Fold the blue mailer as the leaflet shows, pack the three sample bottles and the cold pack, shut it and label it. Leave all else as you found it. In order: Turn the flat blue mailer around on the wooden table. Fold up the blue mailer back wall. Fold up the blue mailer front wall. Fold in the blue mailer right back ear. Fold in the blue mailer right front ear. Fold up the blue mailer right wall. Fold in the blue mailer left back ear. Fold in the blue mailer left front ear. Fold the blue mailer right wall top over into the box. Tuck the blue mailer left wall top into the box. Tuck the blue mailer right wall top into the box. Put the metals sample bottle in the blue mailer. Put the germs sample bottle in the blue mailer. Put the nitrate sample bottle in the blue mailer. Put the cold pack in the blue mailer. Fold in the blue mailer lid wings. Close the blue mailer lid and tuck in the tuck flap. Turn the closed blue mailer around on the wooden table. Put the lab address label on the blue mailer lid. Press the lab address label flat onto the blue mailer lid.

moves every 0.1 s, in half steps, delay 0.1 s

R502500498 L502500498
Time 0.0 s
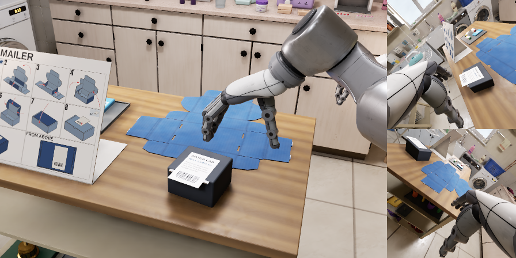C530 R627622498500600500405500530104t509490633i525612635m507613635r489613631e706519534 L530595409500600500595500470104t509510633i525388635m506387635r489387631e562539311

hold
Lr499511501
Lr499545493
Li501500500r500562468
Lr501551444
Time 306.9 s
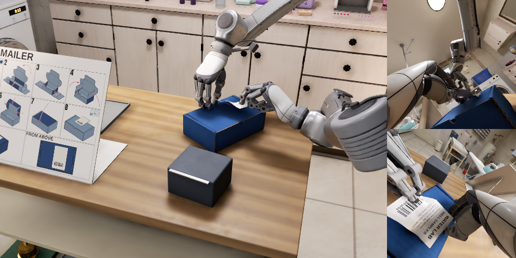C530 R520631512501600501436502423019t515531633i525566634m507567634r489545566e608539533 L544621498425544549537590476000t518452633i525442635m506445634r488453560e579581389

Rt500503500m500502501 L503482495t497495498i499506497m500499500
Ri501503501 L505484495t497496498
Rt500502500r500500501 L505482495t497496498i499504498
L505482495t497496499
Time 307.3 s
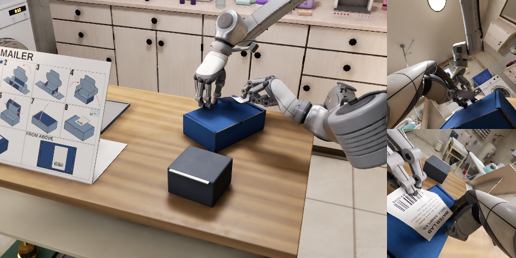C530 R520631512501600501436502423019t515531633i525566634m506567634r489545566e608539533 L546617497425544549537590476000t518453633i526443635m506444634r488453560e577579387

L505482495t497496499
Rr500499501 L505486495t497495499
Rt500503500 Lt497495498
R504530497 L498502500t496495498
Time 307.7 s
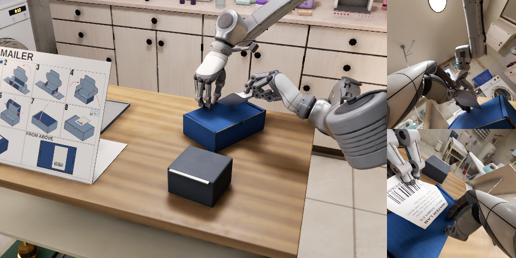C530 R520631512501600501436501423020t515531633i525566634m506567634r489544568e608539533 L547613496425544549537590476000t518453634i525442635m506443634r488453560e576578385

Lt496496498
Rr500501499 Lt496495498
R504520497 Lt496495498
R504492497 Lt496495498
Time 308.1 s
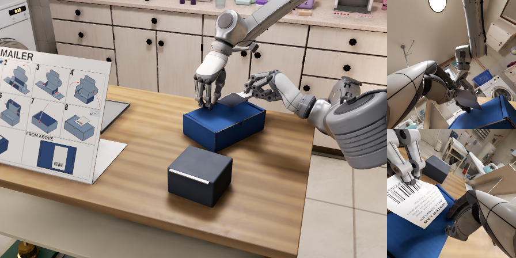C530 R520631512501600501436501423019t515531633i525566634m506567634r489544567e608539534 L547613496425544549537590476000t518453633i525442635m506443634r488453560e576578386

R509466504 Lt496495498i499505498
R521444522t500498501i500503501m500502501r500499505 Lt496495498
R541444539i500502500 L502498498500504500500t496494498
R552462546 L492502502497514496500t496494498
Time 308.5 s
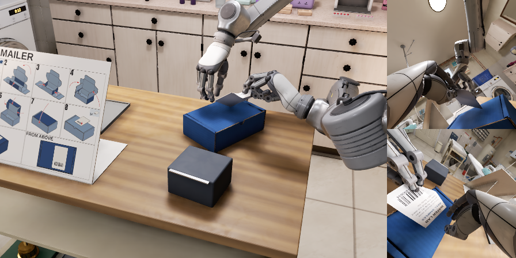C530 R525621516500600501436501423023t515532634i526570636m507570635r489544571e613528542 L546613496425544550537590475000t518453633i526443635m506443634r488453560e575578385

R557480549 L482504504495522495500t496494498m500501500e472466483
R560488551 L480506504494524493500t496494498
R552492542 L480510502494522493500t495494497
R531496520 L482516504495518495500t495494497m500502499
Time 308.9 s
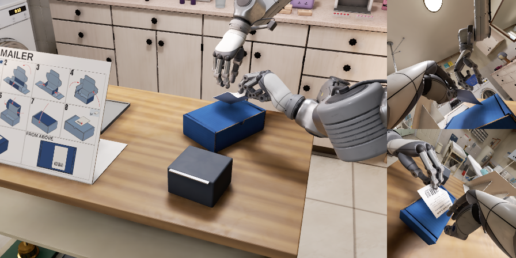C530 R537618527500600501436500423023t515531634i526571635m507570636r489544572e623522553 L542615498436550559536587466000t518453633i526442635m506443634r488453560e570571381

L480522504497516496500t495494498
L478528504497514496500t496494498
L482530502497510496500t496494498m500501500
R502500500 L492532502t496494498
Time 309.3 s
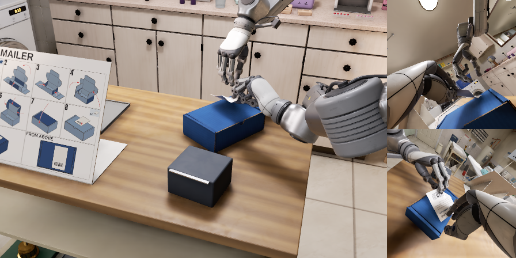C530 R537618528500600500436500423023t515531634i526571635m507570636r489544572e624522554 L538621499444553564535585460000t518453633i526443635m506444634r488453560e569570381

L498528500500502500500t496494498
L502516500t496494497
L502506498t496494497
Lt496494498
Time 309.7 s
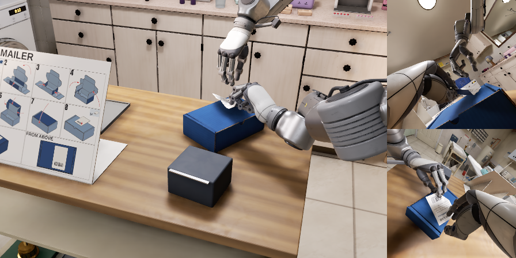C530 R538617528500600500436500423023t515531634i526571635m507570636r489544572e624522554 L538624500445553564534585460000t518453633i526443635m506444634r488453560e571572382

Lt496494498
Lt496493498
Lt496494498
L504498497t496494498
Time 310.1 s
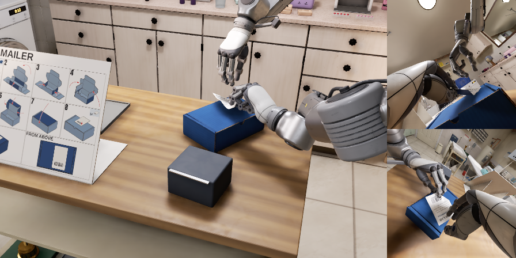C530 R538617528500600500436500423023t515531634i526571635m507570636r489544572e624522554 L538624500445553564534585460000t518453633i526443635m506444635r488453560e571572382

Lt496494498m500501499
Lt496494498
L502500498t496494497
Lt496494497
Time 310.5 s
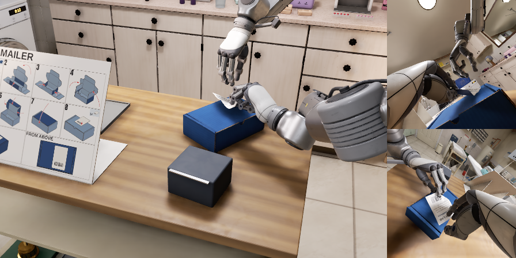C530 R538617528500600500436500423023t515531634i526571635m507570636r489544572e624522554 L538624500445553564534585460000t518453633i526443635m506444634r488453560e571572382

Lt496494498
Lt498497499i499502499
Lt500500501i500499500m500499500
Lt500501500
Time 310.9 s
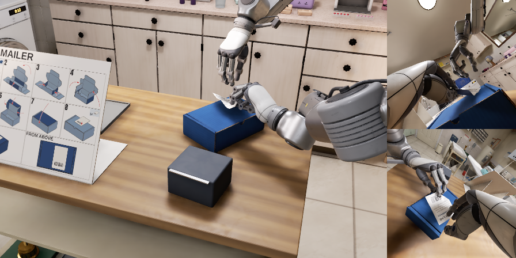C530 R538618528500600500436500423023t515531634i526571635m507570636r489544572e624522554 L538624499445553564534585460000t518453633i525442635m506443634r488453560e571572382

Li500499500m500499500
Lt500501500i500499500m500499500
Lt500502500i500498500m500498500
Lt499507500i500495500m500495500r500501501
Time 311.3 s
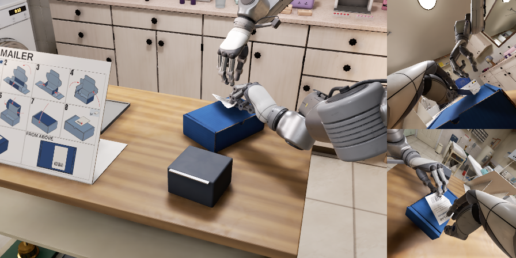C530 R538618528500600500436500423023t515531634i526571635m507570636r489544572e624522554 L538624499445553564534585460000t518455634i526440635m506441634r488453560e571572382

Lt498512500i500492500m500492500r500502505
Lt498513500i500494501m500493501r500501505
Lt498511500r501501506
Lr501501505
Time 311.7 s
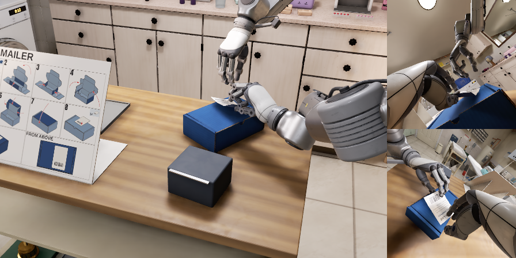C530 R538618528500600500436500423023t515531634i526571635m507570636r489544572e624522554 L538624499445553564534585460020t515469634i526433635m506433635r489455566e571572382

Lr500501505
Lt500501501m500499500r500501503
Lt500500501r500501502
Lt500498501
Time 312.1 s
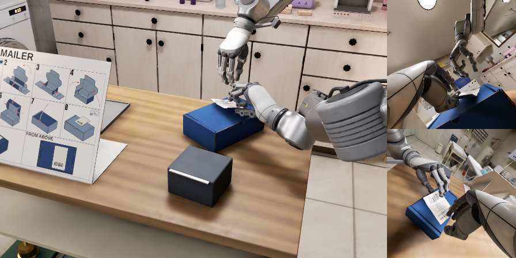C530 R538618528500600500436500423023t515531634i526571635m507570636r489544572e624522554 L538624499445553564534585460023t515472634i526433636m506432635r489456571e571572382

Lt500497500
Lt501497500
Lt501497500
Lt500497500
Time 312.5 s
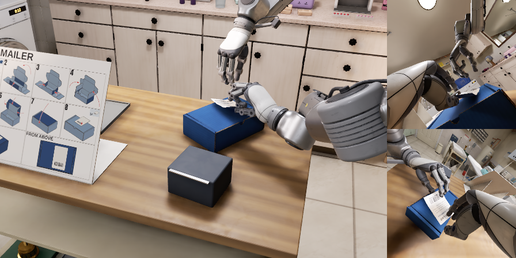C530 R538618528500600500436500423023t515531634i526571635m507570636r489544572e624522554 L538624499445553564534585460020t515468634i526433636m506432635r489457571e571572382

hold
Lt500498500
hold
L504502497504498501500
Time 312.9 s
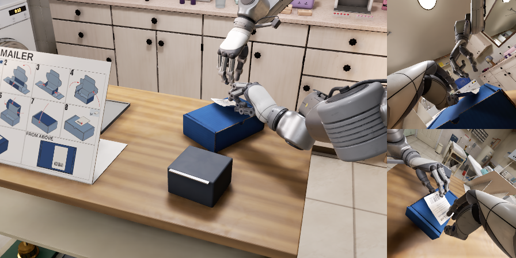C530 R538618528500600500436500423023t515531634i526571635m507570636r489544572e624522554 L538624499445553564534585460017t516466634i526433636m506432635r489457571e571572382

L505502495509494502500
L505500495509492504500
L503502495511490504500t500501500
L504502497511490504500e517520513
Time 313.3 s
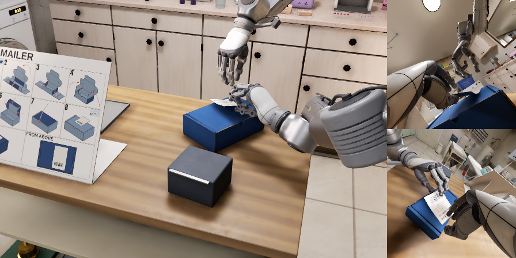C530 R538618528500600500436500423023t515531634i526571635m507570636r489544572e624522554 L538624499440547564535588468017t516466634i526433636m506432635r489457571e574577382

L505502495511490504500
L505502495511490504500
L505502495511490504500
L503500495511490504500
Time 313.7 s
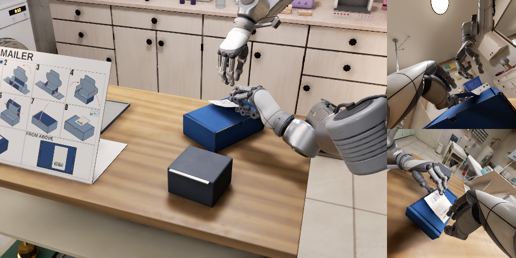C530 R538618528500600500436500423023t515531634i526571635m507570636r489544572e624522554 L539624498434541563534591477018t516466634i526433636m506432635r489457571e578581384

L503500495511492506500
L505502497511492506500
L505502495511490504500t500500499
L503500495511490504500
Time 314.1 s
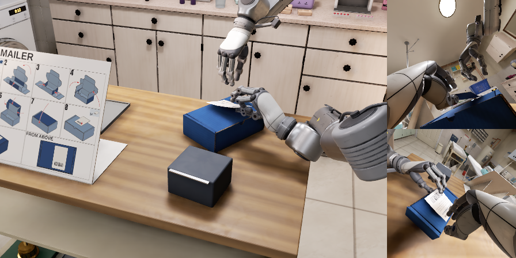C530 R538618528500600500436500423023t515531634i526571635m507570636r489544572e624522554 L539624497429533562533594487018t516466634i526433636m506432635r489457571e582586387

L504502497511490504500
L504502497
L504500497502498502500
Lt500501501
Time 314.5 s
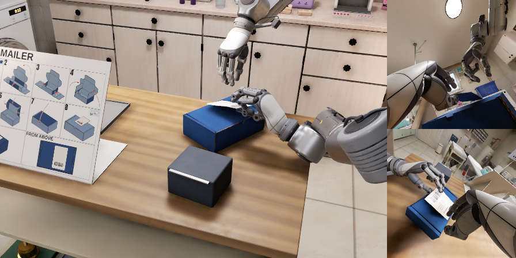C530 R538618528500600500436500423023t515531634i526571635m507570636r489544572e624522554 L539624497426529560531595494018t516466634i526433636m506432635r489457571e585588389

hold
hold
hold
R491506475 Lt500499500
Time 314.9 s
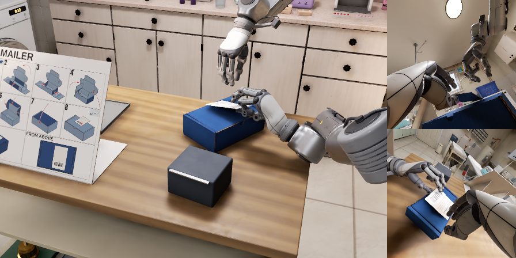C530 R538618528500600500436500423023t515531634i526571635m507570636r489544572e624522554 L539624497426529560531595494019t516467634i526433636m506432635r489457571e585588389

R480510453
R476512444
R476514446
R480524451
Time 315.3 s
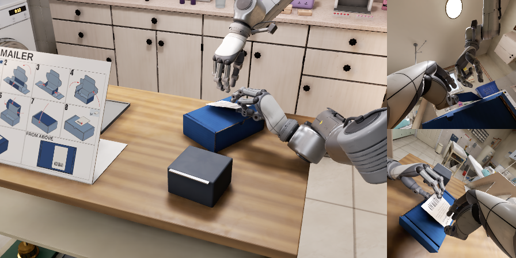C530 R532620517501600500436501423023t515531634i526571635m507570636r489544572e618524548 L539624497426529560531595494018t516467634i526433636m506432635r489457571e585588389

R484532460
R491528475 L500500498
R498518490 L499500496500504500500
R502514498 L499500496500506500500
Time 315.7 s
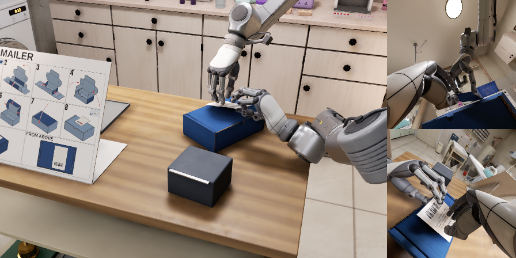C530 R530626512501600500436500423023t515531634i526571635m507570636r489544572e615529544 L539624497426529561531595493018t516467634i526433636m506432635r489457571e585588388

R504512499 L499500494500506500500
R502512500 L499500496
R502512500 L497500496500506500500
R502514500 L497502496500506500500
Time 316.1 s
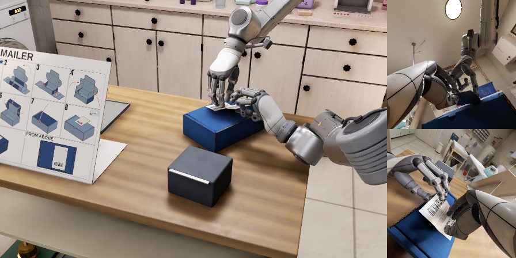C530 R530629512500600500437500423023t515531634i526571635m507570636r489544572e615531544 L538624496429529564531595492018t516467634i526433636m506432635r489457571e583587387

R502512498 L499502496502504502500
R502508498 L501500496
L502500498500502500500t500499499
L500500498e495492503
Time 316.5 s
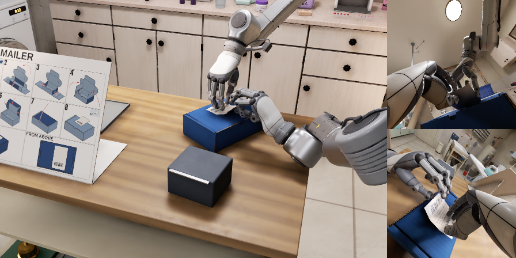C530 R530630512500600500436500423023t515531634i526570635m507570636r489544572e614533543 L538624496430529566531595491018t516467634i526433636m506432635r489457571e583587386

hold
hold
L502500500500504500500
R502500500 L500500502500506500500t500499500
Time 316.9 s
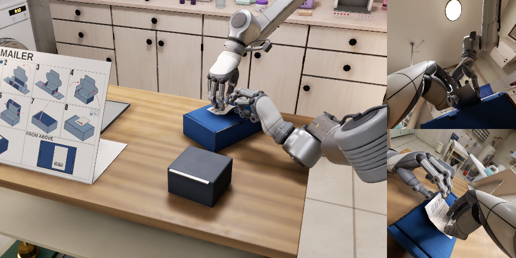C530 R530630512500600500436500423023t515531634i526570635m507570636r489544572e614533543 L538624496431529567531595491018t516467634i526433636m506432635r489457571e582586386

L501500504500508500500
R502500502 L501502504500510500500
L499500504500510500500
L499500504500508500500
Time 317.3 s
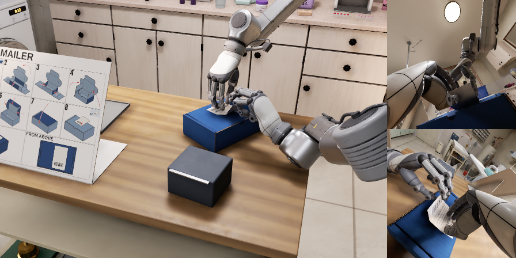C530 R530630512500600500436500423023t515531634i526571635m507570636r489544572e615533544 L538624497436529571530595489017t516466634i526433636m506432635r489457571e581584386

Lt500500501
hold
Lt500501501
hold
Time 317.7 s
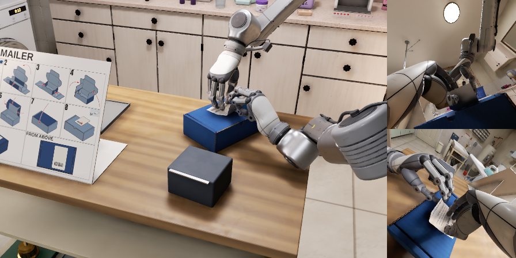C530 R530630512500600500436500423023t515531634i526571635m507570636r489544572e615533544 L538624498437529572530595488018t516467635i526433636m506432635r489457571e581584386

hold
R504494499 Lt500500499
R504490501
R502488502
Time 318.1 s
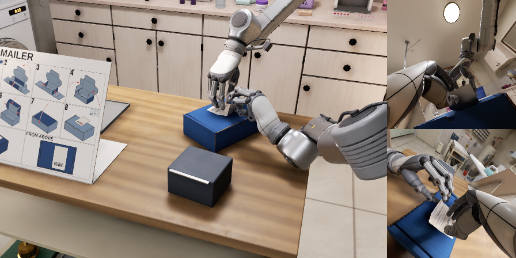C530 R530629512500600500437500423023t515531634i526571635m507570636r489544572e615531544 L538624498437529572530595488018t516467634i526433636m506432635r489457571e581584386

R502488502
hold
hold
hold
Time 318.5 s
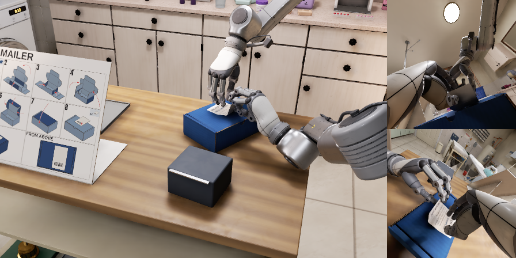C530 R530627513500600500436500423023t515531634i526571635m507570636r489544572e615530545 L538624498437529572530595488018t516467634i526433636m506432635r489457571e581584386

R515494511
R530490525
R537492529
R538498527
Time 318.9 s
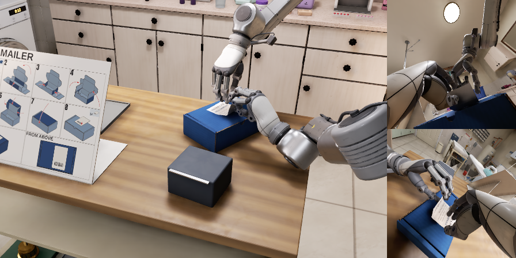C530 R535626517500600500436500423023t515531634i526571635m507570636r489544572e619528549 L538624498437529572530595488018t516467634i526433636m506432635r489457571e581584386

R537504523
R537510519
R527524513
R518534507 L502498498t500499501
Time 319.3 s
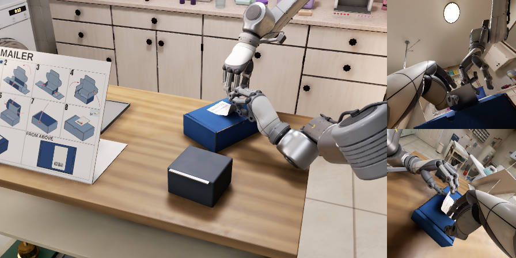C530 R542628522500600500436500423023t515531634i526571635m507570636r489544572e625528554 L538624498437529572530595488018t516467634i526433636m506432635r489457571e581584386

R508524500 L500492500
L500484502
L500482502
L500482502
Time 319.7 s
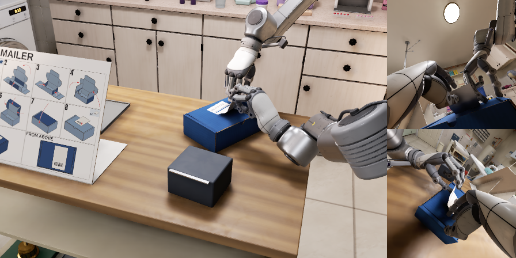C530 R543631522500600500436500423024t515530634i526571635m506570635r489544572e625530554 L537621498437529572530595488018t516466635i526433636m506432635r489457571e579583385

Rm501501501 L501482504t500500499
L498482502
Rm501502501 L498482502e488486500
Rm500502501 L498482502
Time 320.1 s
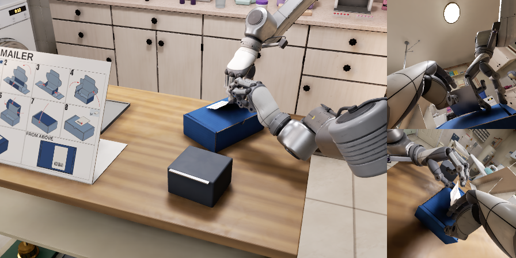C530 R543631522500600500436500423024t515531634i526571635m507570635r489544572e625530554 L537617499437529572530595488017t516466634i526433636m506432635r489457571e577581385

L500482502
L500484500
Rm500502501 L500490500t500501500
L500496500
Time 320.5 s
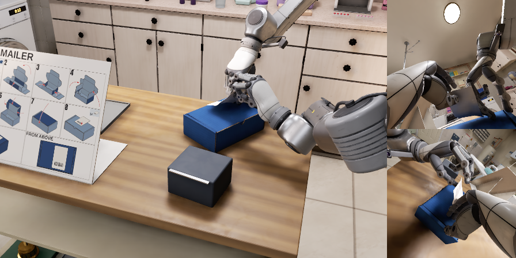C530 R543631522500600500436500423024t515531634i526571635m507570635r489544572e625530554 L537613500437529572530595488018t516466634i526433636m506432635r489457571e576579384

hold
hold
R503488505m500503501
R504468511
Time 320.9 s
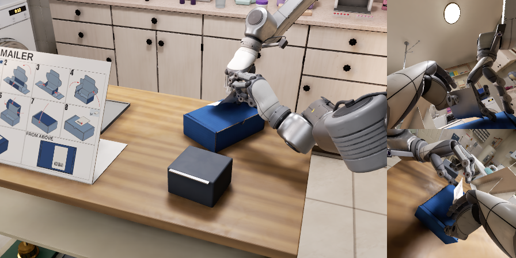C530 R543630522500600500437500423024t515531634i526571635m507572636r489544572e626529555 L537613500437529572530595488019t516467634i526433636m506432635r489457571e576579384

R502458520m500500501 L500496500
R501460526m500498500 L500490502t500499500
R498462531 L498490502
R496464531m500499499 L498492500
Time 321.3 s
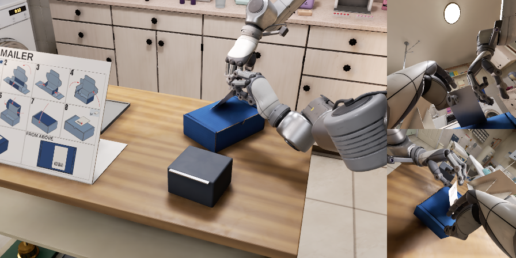C530 R543621528500600500436500423024t515531634i526571635m507571636r489544572e628523557 L536612500437529572530595488018t516466634i526433636m506432635r489457571e575578384

R499478516 L500496500
hold
hold
L502500498
L504502497
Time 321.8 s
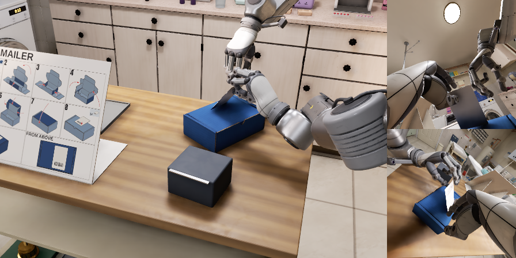C530 R543618531500600500436500423024t515531634i526571635m507571635r489544572e628521557 L536611500437529572530595488018t516466634i526433636m506432635r489457571e575578384

L507508493
L512516487
L513518485t500501500
L514520487
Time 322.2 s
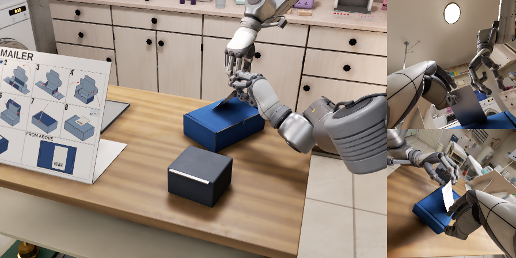C530 R543618531500600500436500423024t515531634i526571635m507571635r489544572e628521557 L538614499437529572530595488018t516466634i526433636m506432635r489457571e576580383

L514522487500502500500e505506497
L512522487500504500500e504504497
L508522488500504500500e504506497
L506524489500506500500t500500501
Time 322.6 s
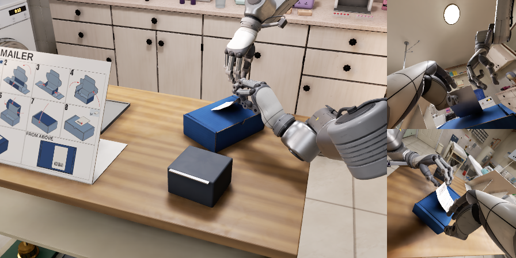C530 R543618531500600500436500423024t515531634i526571635m507571635r489544572e628521557 L540618496439529574530595487019t516467634i526433636m506432635r489457571e577581382

L501516494500506502500
L497512496500506500500t500499500
L498510498500508500500
L496508499500508500500
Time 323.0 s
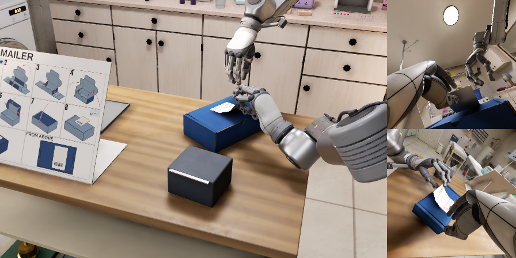C530 R543618531500600500436500423024t515531634i526571635m507571635r489544572e628521557 L540621496443529577529595486018t516466635i526433636m506432635r489457571e577582381

L496508501500506500500
L496508501500506500500
L498508500500508500500
L498506498500508500500
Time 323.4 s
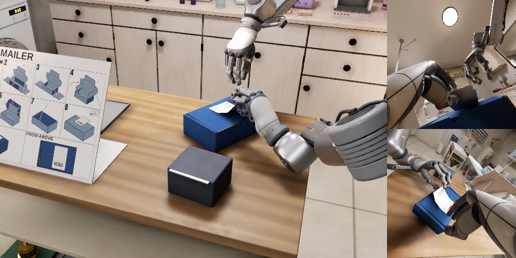C530 R543618531500600500436500423024t515531634i526571635m507571635r489544572e628521557 L539623496447529580528595484018t516466634i526433636m506432635r489457571e577581382

L498504498
hold
hold
hold
L500500500
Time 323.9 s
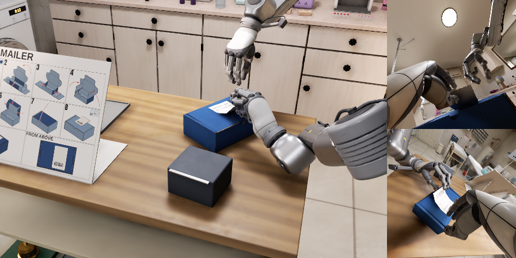C530 R543618531500600500436500423024t515531634i526571635m507571635r489544572e628521557 L539624496448529581528595484018t516466634i526433636m506432635r489457571e577581382

L499500504t500501500
L499500506
L501500506
L499500504
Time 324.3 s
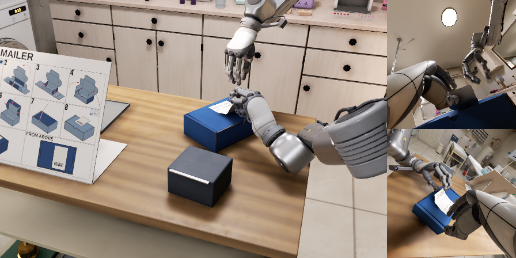C530 R543618531500600500436500423024t515531634i526571635m507571635r489544572e628521557 L538624498448529581528595484018t516467634i526433636m506432635r489457571e577581383

L499502504
hold
L502500500
hold
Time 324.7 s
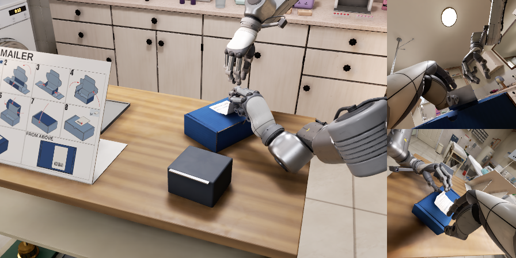C530 R543618531500600500436500423024t515531634i526571635m507571635r489544572e628521557 L538624499448529581528595484019t516467634i526433636m506432635r489457571e578581384

Lt500499499
R504502497
R513514493
R524530489
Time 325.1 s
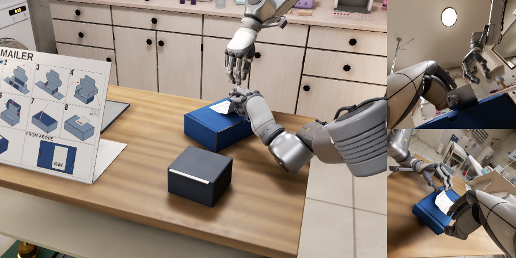C530 R544619530500600500436500423024t515531634i526571635m507571635r489544572e629522558 L538624499448529581528595484017t516466634i526433636m506432635r489457571e578581384

R530538486 Lt500500501
R528538486
R522542489 L498490502
R513542493 L497478505
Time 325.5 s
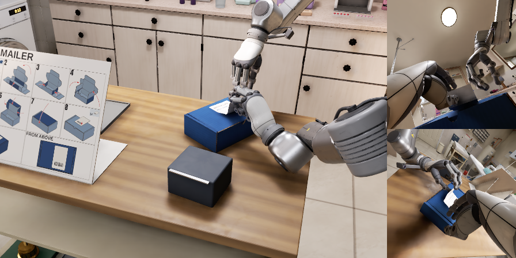C530 R549628528500600500436500423024t515531634i526571635m507571635r489544572e631527559 L538623499448529581528595484018t516466634i526433636m506432635r489457571e577581384

R507528494 L497474507t500501500e488484502
L495476507e489482504
R504508499500500500500 L495476507e489486504
L494476509
